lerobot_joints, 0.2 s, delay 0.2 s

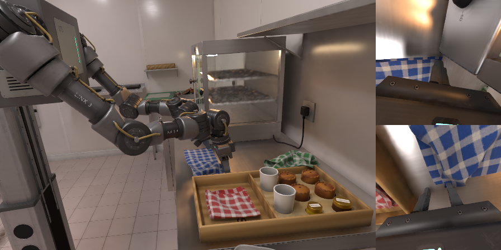R joints 34 -6 -20 60 3 -87 24, 625 -119 16, 14 -6 -99, 12 99 -4, 41. L joints 30 7 -34 74 -27 -74 -40, 624 135 18, 42 5 -91, 90 -15 41, 0. Torso joints 944. Base. Camera 363 -861 456, 16 94 -30, 98 -19 -7
{"right_j1.pos": 33.7, "right_j2.pos": -6.4, "right_j3.pos": -19.9, "right_j4.pos": 59.6, "right_j5.pos": 3.3, "right_j6.pos": -87.1, "right_j7.pos": 23.8, "right_grip.pos": 37, "left_j1.pos": 30.4, "left_j2.pos": 7.4, "left_j3.pos": -33.5, "left_j4.pos": 73.6, "left_j5.pos": -26.9, "left_j6.pos": -74.3, "left_j7.pos": -39.8, "left_grip.pos": 0, "t1.pos": 944.3, "forward.pos": 0.0, "left.pos": 0.0, "turn_left.pos": 0.0}

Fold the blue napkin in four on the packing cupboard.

{"right_j1.pos": 32.9, "right_j2.pos": -5.2, "right_j3.pos": -18.8, "right_j4.pos": 61.0, "right_j5.pos": 2.9, "right_j6.pos": -87.6, "right_j7.pos": 22.9, "right_grip.pos": 37, "left_j1.pos": 30.5, "left_j2.pos": 7.4, "left_j3.pos": -33.5, "left_j4.pos": 73.4, "left_j5.pos": -26.9, "left_j6.pos": -74.2, "left_j7.pos": -39.9, "left_grip.pos": 0, "t1.pos": 944.1, "forward.pos": -0.2, "left.pos": 0.0, "turn_left.pos": 0.0}
